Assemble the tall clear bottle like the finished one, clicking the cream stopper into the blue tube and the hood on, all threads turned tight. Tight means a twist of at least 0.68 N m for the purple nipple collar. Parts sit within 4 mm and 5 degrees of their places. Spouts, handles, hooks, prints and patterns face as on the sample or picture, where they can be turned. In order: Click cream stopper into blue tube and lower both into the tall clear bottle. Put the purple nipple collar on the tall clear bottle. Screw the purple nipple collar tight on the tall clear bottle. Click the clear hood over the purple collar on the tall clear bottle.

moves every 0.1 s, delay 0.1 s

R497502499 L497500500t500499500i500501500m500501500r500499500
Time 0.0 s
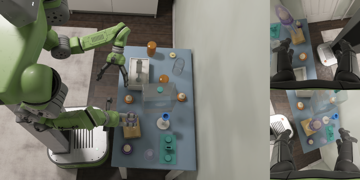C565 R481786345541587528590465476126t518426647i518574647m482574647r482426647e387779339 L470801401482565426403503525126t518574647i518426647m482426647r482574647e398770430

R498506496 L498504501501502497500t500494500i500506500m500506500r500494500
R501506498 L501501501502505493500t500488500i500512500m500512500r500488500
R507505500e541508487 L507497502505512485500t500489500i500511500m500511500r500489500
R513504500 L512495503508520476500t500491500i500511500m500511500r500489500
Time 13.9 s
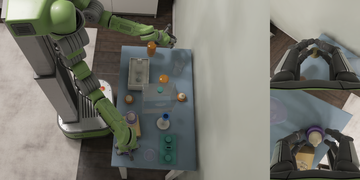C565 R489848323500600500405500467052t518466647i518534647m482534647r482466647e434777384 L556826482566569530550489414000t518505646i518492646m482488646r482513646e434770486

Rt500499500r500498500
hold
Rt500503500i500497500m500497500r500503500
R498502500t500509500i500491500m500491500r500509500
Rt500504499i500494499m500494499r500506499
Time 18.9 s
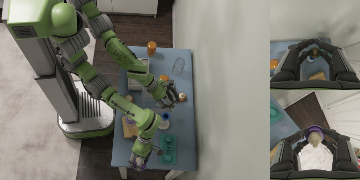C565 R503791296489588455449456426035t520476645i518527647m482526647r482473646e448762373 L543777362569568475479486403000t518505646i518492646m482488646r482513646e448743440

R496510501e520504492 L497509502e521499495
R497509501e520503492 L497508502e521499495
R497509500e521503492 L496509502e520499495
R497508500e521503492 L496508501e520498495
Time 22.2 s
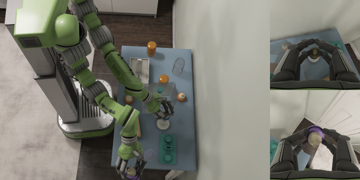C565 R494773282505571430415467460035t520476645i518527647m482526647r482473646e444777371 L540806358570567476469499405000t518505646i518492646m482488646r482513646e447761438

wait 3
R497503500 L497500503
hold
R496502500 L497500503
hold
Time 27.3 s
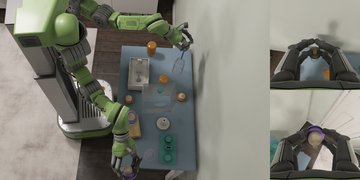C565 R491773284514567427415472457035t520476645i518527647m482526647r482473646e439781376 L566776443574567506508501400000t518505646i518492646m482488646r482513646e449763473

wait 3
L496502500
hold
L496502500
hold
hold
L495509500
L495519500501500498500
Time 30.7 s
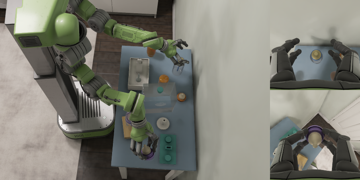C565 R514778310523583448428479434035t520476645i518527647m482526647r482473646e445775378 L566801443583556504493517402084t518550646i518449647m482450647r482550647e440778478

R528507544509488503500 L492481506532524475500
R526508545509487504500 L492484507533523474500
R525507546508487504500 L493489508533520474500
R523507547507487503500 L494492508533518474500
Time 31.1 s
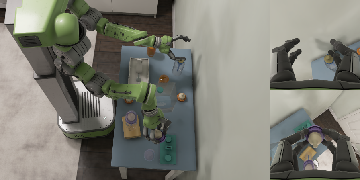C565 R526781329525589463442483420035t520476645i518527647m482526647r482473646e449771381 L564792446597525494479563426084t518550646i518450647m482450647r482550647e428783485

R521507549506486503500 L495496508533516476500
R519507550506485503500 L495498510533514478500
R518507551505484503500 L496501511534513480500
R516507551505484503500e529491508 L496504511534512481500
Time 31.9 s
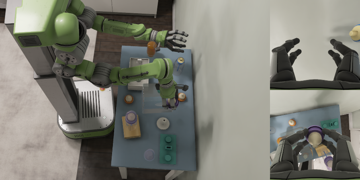C565 R544786371528595486483491402035t520476645i518527647m482526647r482473646e453766390 L563792453593494463512598515084t518550646i518450647m482450647r482550647e422788491

R512509553504482502500 L497509511534511490500
R512510553504482502500 L498510510534512491500
R512511552503482503500 L498512509534514492500
R512511552503482503500 L497515509534516493500
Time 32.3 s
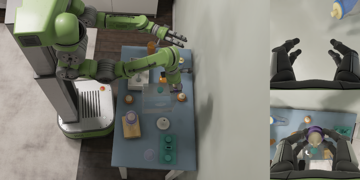C565 R550789394526597497508495400035t520476645i518527647m482526647r482473646e458765395 L563796457585504447530578555084t518550646i518450647m482450647r482550647e426786493

R512512551503482503500 L496518508533518494500
R512514551503482504500 L496520506532519494500
R511517550503482505500 L495526503532522493500
R511519549503482505500 L493533500530524492500
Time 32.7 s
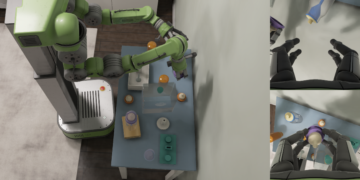C565 R556795415519598506534500406035t520476645i518527647m482526647r482473646e466763401 L563804460570525433554543572084t518550646i518450647m482450647r482550647e434785495

R511520547504482506500 L489544497528526491500
R510518545505482506500 L486552493525526490500
R508516537505483506500 L485555489519522490500
R505514528504485505500 L484551487512517492500
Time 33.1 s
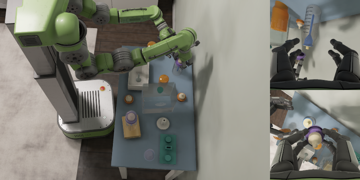C565 R561801433508599514553508416035t520476645i518527647m482526647r482473646e474761406 L559822458551541424579513560084t518550646i518450647m482450647r482550647e442785496

R502508517504489503500 L485541489507511495500
R498503508503493501500 L487528492503506497500
R495499501502496500500 L488518495501503499500
R494498499 L488513497
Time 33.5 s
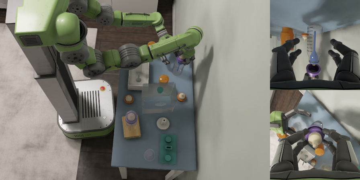C565 R564806441499598519564515425035t520476645i518527647m482526647r482473646e482758409 L557834454544543421587500549084t518550646i518450647m482450647r482550647e447787496

hold
R493496497 L488511499
hold
hold
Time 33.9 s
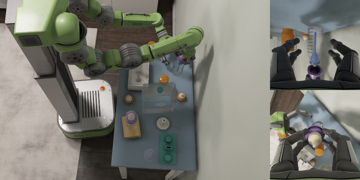C565 R564805441499598519564515425035t520476645i518527647m482526647r482473646e483757409 L557835454544543421588500548084t518550646i518450647m482450647r482550647e447787496

R491505496499498498500 L494507494t500498500i500502500m500502500r500497500
R490510495497497498500 L495509489t500495500i500505500m500504500r500495500
R490512495498497498500 L495513486t500496500m500504500
R490510496499497498500 L492518485t500496500i500507500m500507500r500493500
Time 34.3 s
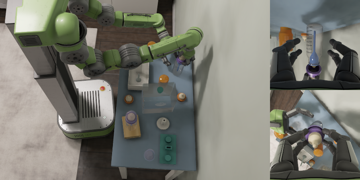C565 R564809440499599517567513427035t520476645i518527647m482526647r482473646e482759410 L559835451544543421587500548077t518546646i518453647m482453647r482546647e450787495

R490509496500496499500 L492518484t500483499i500526497m500526497r500474497
R490508497500496499500 L490519485500500503500t500500501i500501500m500501500r500501500
R490507497 L488520486t500504500i500494500m500494500r500507500
R490506497 L485521488501500504500t500509500m500489500r500512500
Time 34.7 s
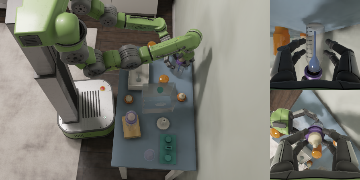C565 R564812440499599517570513430035t520476645i518527647m482526647r482473646e482760410 L563836445544543421588500548065t518542647i518461647m482460647r482541647e454786493

R489506499 L483520492i500494500m500494500r500505500
R490507500 Lt500501500m500498500
R490507501
R490507502 Lr500499500
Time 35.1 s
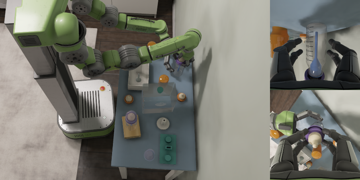C565 R564812440500599516570512429035t520476645i518527647m482527647r482473646e482760410 L563837443544544421588500548074t518545647i518455647m482455647r482546647e455785492

R490508503499500500500
R490508503497499500500
R490507504494499500500
R491507504492499499500
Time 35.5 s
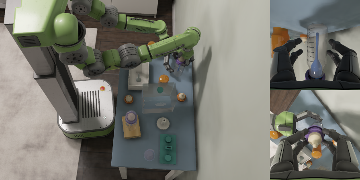C565 R564812441500599510570507429035t520476645i518527647m482527647r482473646e482759412 L562838443543544421588500548074t518545647i518455647m482455647r482545647e455785492

R492506504491500499500
R492505503492500499500
R492505501496499499500i500453474m500454474r500546475
R493505500499499499500
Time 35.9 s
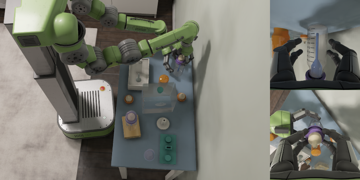C565 R563813442501600497570497428035t520476645i518527647m482526647r482473646e483757416 L562838443543544421588500548074t518545647i518455647m482455647r482545647e455785492

hold
hold
hold
hold
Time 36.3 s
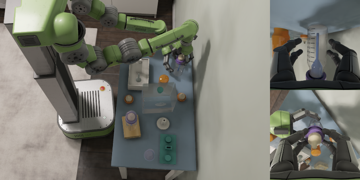C565 R564813442502600496570496428035t521476645i518527646m482526647r482473646e483757417 L562838443543544421588500548074t518545647i518455647m482455647r482545647e455785493

R492503497 L486514500
L487514500
L487514499
L486514499
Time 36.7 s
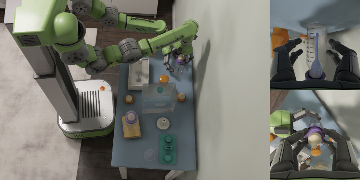C565 R564813442502600497570496428035t521476645i518527646m482526647r482473646e483757417 L563838443544544421588500548074t518545647i518455647m482455647r482545647e455785493

hold
hold
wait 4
R493499497
R493494496
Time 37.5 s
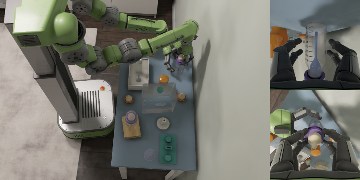C565 R564813442502600497570497428035t521476645i518527646m482526647r482473646e483757417 L564837443544543421588500548074t518545647i518455647m482455647r482545647e456785492

R493490495503500499500 L483516500
R493487495505501499500
R492483494508502499500
R491482493510503499500i500454475m500455475r500545476
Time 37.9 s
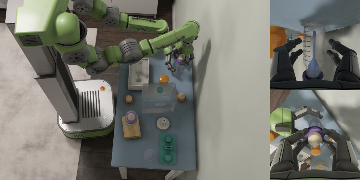C565 R564812442500600501569501428035t521476645i518527647m482526647r482473646e483757415 L566836443544543421588499548074t518545647i518455647m482455647r482545647e456785492

R491484492510503499500
R492487492509503499500 L474524499
R492492493507503499500
R492496495504502499500t497528488i500455476m500456476
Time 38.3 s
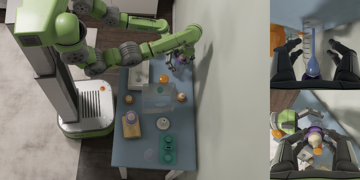C565 R564807440499599514566511425035t521476645i518527647m482526647r482473646e482757410 L565835443544543421588499548074t518545647i518455647m482455647r482545647e456785492

R491498497502500499500
Rt497526488i500456477m500461479r500543478
Rt497525489i500458478m500462480r500541479
Ri500458479m500463481r500541480 L476523500500500505500
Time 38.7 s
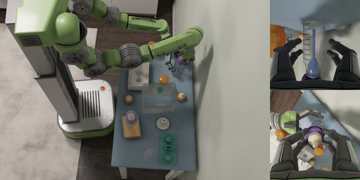C565 R564807440498599517565514425035t521476645i518527647m482523646r482473646e482758410 L565836443544543421588499548074t518545647i518455647m482455647r482545647e456785492

Ri500459479r500540480 L475523500
R492497497 L475523500
hold
hold
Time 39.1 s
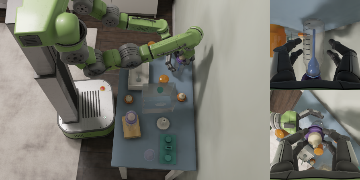C565 R564807440498599517565514425035t521476645i518527647m482523646r482473646e482757410 L565836443544543421588499548074t518545647i518455647m482455647r482545647e456785492

hold
R492497497
R492496496
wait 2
L475523500
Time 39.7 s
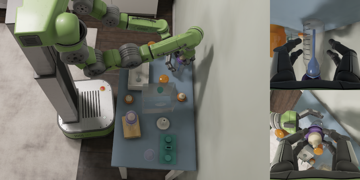C565 R564806440498599517565514425035t521476645i518527647m482523646r482473646e482757410 L565836443544543421588499548074t518545647i518455647m482455647r482545647e456785492

hold
R492499498 L476523500
R493503497499498499500 L478524499
R494506497499497499500 L478524499500500505500
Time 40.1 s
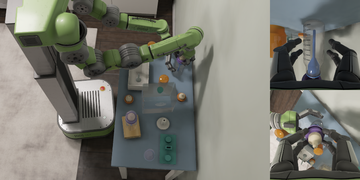C565 R564807440498599516565513425035t521476645i518527647m482523646r482473646e483757410 L565836443544543421588499548074t518545647i518455647m482455647r482545647e457784492

R494508497499496498500 L476524499
R493507497500496498500
R492505497500497498500
R491503497500498498500
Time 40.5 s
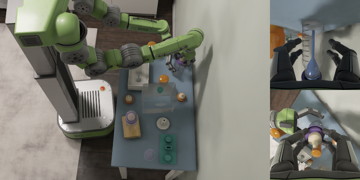C565 R565811439497599515569513429035t521476645i518527647m482523646r482473646e484758410 L566836443544543421588500548074t518545647i518455647m482455647r482545647e457784492

R491502497
R490502498
R490501499
R490501501
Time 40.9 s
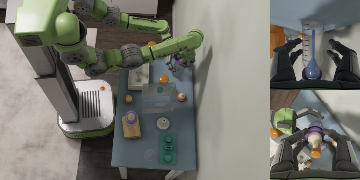C565 R565813440497599515569513429035t521476645i518527647m482523646r482473646e484759410 L566836443544543421588500548074t518545647i518455647m482455647r482545647e457784492

R490500502
R490500501
R490500500498499498500
R490499500495499498500
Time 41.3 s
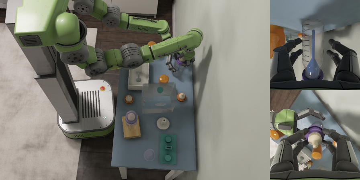C565 R565813441498599514570512429035t521476645i518527647m482523646r482473646e484759411 L566836443544543421588500548074t518545647i518455647m482455647r482545647e457784492

R491498500492500497500
R491497500490500497500
R492496499489500496500
R492496498492499497500
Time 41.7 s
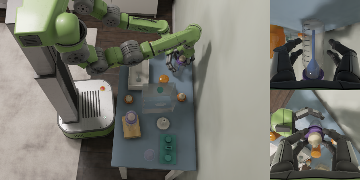C565 R565814442498600503570503428035t521476645i518527647m482523646r482473646e484758414 L566836443544543421588500548074t518545647i518455647m482455647r482545647e457784492

R492496497496500497500
R492495496499500497500
hold
hold
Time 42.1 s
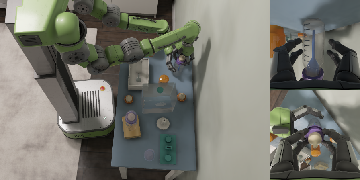C565 R564815442499600497570498428035t521476645i518527647m482523646r482473646e484756417 L566836443544543421588499548074t518545647i518455647m482455647r482545647e457784492

hold
hold
R493495496
L474523500
L474524499
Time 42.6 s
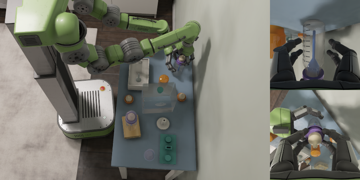C565 R565815442499600497570499428035t521476645i518527647m482523646r482473646e484756417 L565837443544543421588500548074t518545647i518455647m482455647r482545647e457784492

L473524499
L473523499
hold
hold
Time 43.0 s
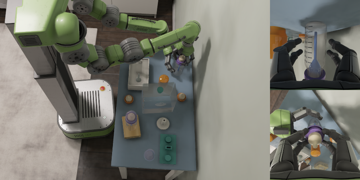C565 R565815442499600497570499428035t521476645i518527647m482523646r482473646e484756417 L564838443544543421588500548074t518545647i518455647m482455647r482545647e456785492

hold
R492496495502500497500 L477521501t500497500i500503500m500503500r500497500
R492497494503500496500 L478521502t500491500i500509500m500509500r500491500
R492497494503500497500 Lt500488500i500512500m500512500r500488500
R492498495502502497500 Lt500495499i500507499m500507499r500493499
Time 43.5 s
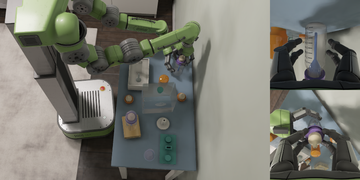C565 R564814442500600499570499428035t521476645i518527647m482523646r482473646e483758416 L564838443544543421588500548063t518539647i518460647m482460647r482540647e456785492

R493499496501513498500 Lt500481496i500528493m500528493r500472493
R492500497501527498500 Lt500465488i500547480m500547480r500453480
R492501496501541498500 Lt500458481i500555470m500554471r500445470
R492502496501551498500i500458479m500462481r500542479 Lt500462485i500549476m500548477r500451476
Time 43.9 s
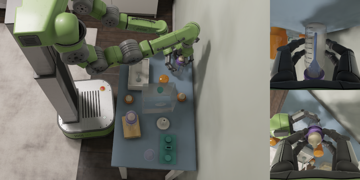C565 R564815442500600499556500417035t521476645i518527647m482523645r482473646e483758416 L564838443544543421587500548052t518535646i518467646m482467646r482533646e456785492

R493503495500556499500 Lt500469489i500543482m500542483r500458482
R493504495500557499500t497527488i500457478m500462480r500543478 Lt500473492i500538486m500536487r500464487
R493505494500557499500 Lt500477494i500533489m500532490r500468490
R492506494500557498500 Lt500478495i500531491m500529492r500471491
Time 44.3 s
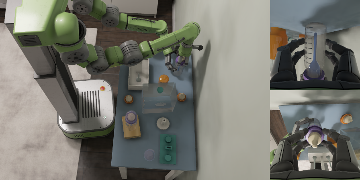C565 R564815442499600500475500403035t521476645i518527647m482523645r482473646e484762416 L564838443544543421587500549051t518534646i518467646m482467646r482533646e456785492

R492506493499557499500 Lt500479494i500529491m500527492r500472491
R492507493498557499500 Lt500480495i500528492m500526493r500473492
R492508493498557500500 Li500527492
R491509493498557500500
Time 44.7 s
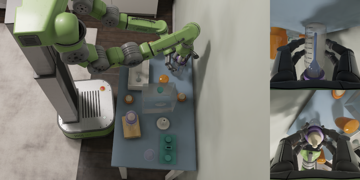C565 R564815442499600501418500442035t521476645i518527647m482523645r482473646e484764416 L564838443544543421587500548052t518535646i518467646m482467646r482533646e456785492

R490509492497557500500
R489510491497556500500
R489511491497557501500
R489512491497557501500
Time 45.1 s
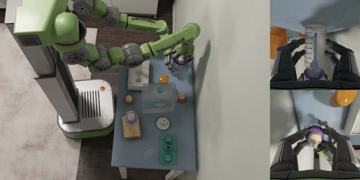C565 R564815442500600501404500527035t521476645i518527647m482523645r482473646e485767416 L564838443543543421588500548052t518535646i518467646m482467646r482533646e456785492

R487512492497558502500
R486512492497558502500t498526489m500462481r500541479
R487511493497558503500
R487510493497558503500
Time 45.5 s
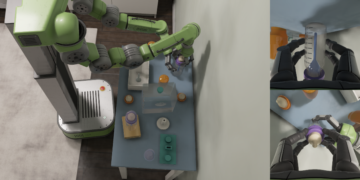C565 R564815442500600501452499588035t521476645i518527647m482523645r482473646e485769416 L564838443543543421588500548052t518535646i518467646m482467646r482533646e456785492

R487509494498558503500
R486508494498558502500
R486507495498558503500
R487506496498558503500
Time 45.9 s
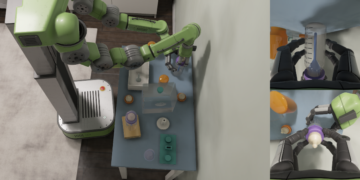C565 R565815442501600501529499596035t521476645i518527647m482523645r482473646e485770416 L564838443543543421588501548052t518535646i518467646m482467646r482533646e456785492

R488504496499558503500
R488503497499559502500
R489501497500559502500
R490500498500556502500
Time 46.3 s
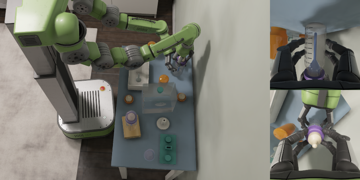C565 R565815442501600500589499545035t521476645i518527647m482523645r482473646e486771416 L564838443543543421588501548052t518535646i518467646m482467646r482533646e456785492

R490499498501547502500t498527488m500462480r500543478
R490498498501535502500
R491498498501521502500
hold
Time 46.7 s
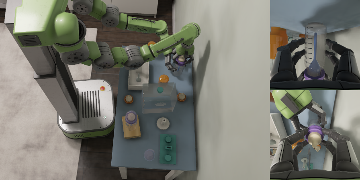C565 R565815442500600500599500490035t521476645i518527647m482523645r482473646e486771416 L564838443543543421587501548052t518535646i518467646m482467646r482533646e456785492

R490498499501503501500
hold
Lt500479495r500471491
R491496499501501501500 L478519501
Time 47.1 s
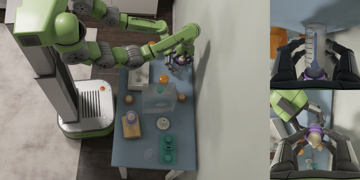C565 R565815442501600499599499487035t521476645i518526647m482522645r482472646e486771416 L564838443543543421587501548052t518535646i518467646m482468646r482534646e456785492

hold
hold
L478519501501500503500
Rt498524490i500463482m500467484r500539482
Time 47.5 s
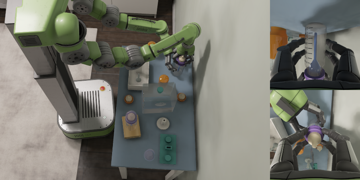C565 R565815442500600499599500488035t521475645i518526647m482522645r482472646e486771417 L564838443543543421587501549052t518535646i518467646m482468646r482534646e456785492

R489498499t499511497i500483495m500485495r500518495
R488498498501502501500t500499500i500501500m500501500r500500501
Ri500502500r500499500
R488499498t500499500i500503500m500502500r500499500
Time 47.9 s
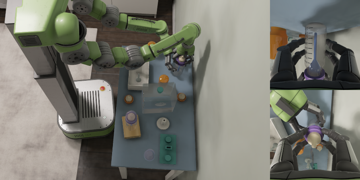C565 R565815442501600499599499487037t521473646i518525647m482523645r482471647e486771416 L564838443544544421587501549052t518535646i518467646m482467646r482533646e456785492

Rt500499500i500504500m500502500r500498500
Rt499497500i500506500m500506500r500495500 Lt500480495i500526493m500524493r500473492
Rt498491501i500509500m500514502r500491500 Lr500474492
Rt497490501i500507500m500516502 Lt500481495i500525494
